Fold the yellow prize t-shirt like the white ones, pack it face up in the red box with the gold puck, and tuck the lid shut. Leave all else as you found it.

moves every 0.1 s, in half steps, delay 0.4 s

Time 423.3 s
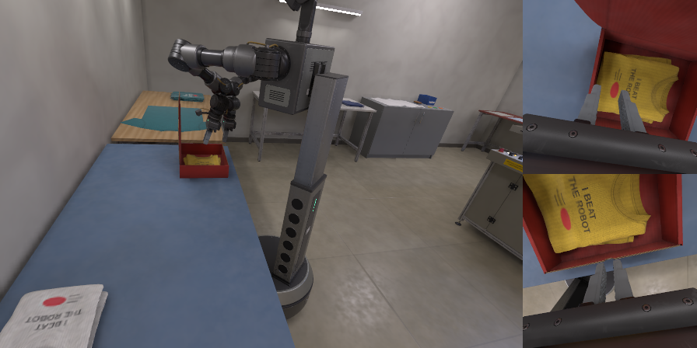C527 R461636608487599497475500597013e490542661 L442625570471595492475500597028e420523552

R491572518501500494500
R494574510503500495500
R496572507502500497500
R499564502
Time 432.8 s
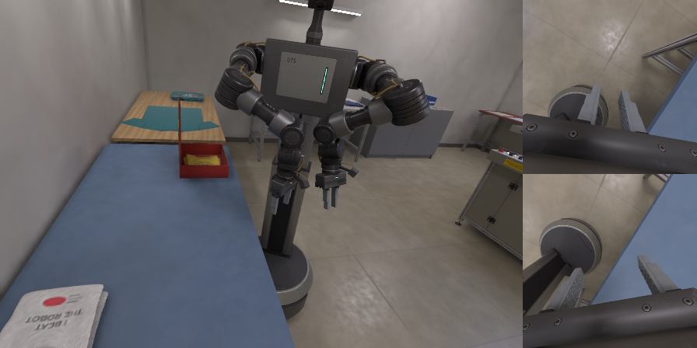C527 R534632451500600500444500417080e483534465 L580625449516595475415500447028e604523433

B500500517
R497498501 L497500501 B500500511
hold
B504500501
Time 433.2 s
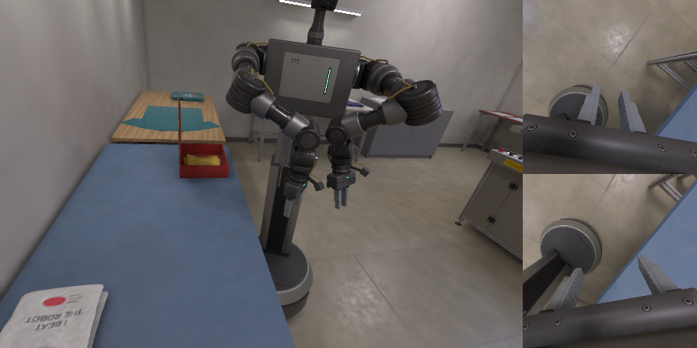C527 R546633449500600500452500412080e493534458 L592625452519595477422500438028e616523439

L498498499 B512500499
B523500499
L500502493 B534500500
B543500500
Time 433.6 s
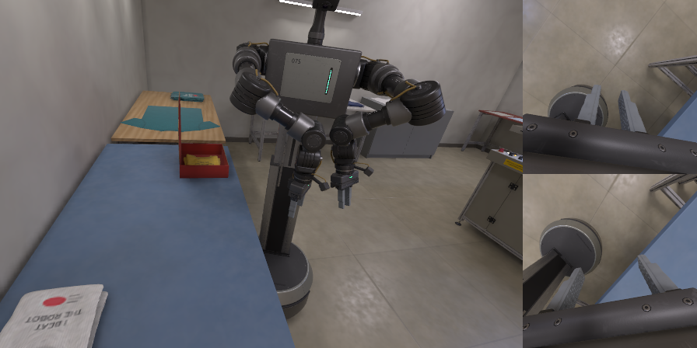C527 R549632449500600500455500411080e496534456 L594625453519595477423500436028e620523441

B551500500
B558500500
B563500500
B566500500
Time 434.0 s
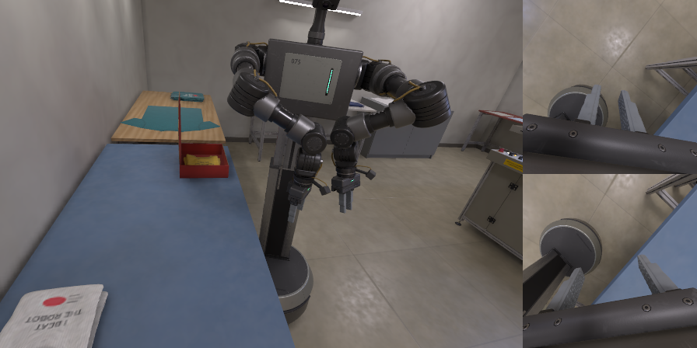C527 R548632439500600499455499411080e495534448 L593624443519595477423500436028e619523433

B567500500
B567500500
B566500500
B562500500
